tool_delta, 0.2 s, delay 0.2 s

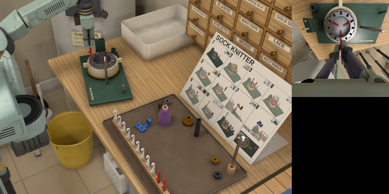R -220 846 1231, 0 100 1, 25 1 -97, 3. Base. Camera 1016, 1 68 73, 100 -2 0

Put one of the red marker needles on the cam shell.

R499500511501500500497
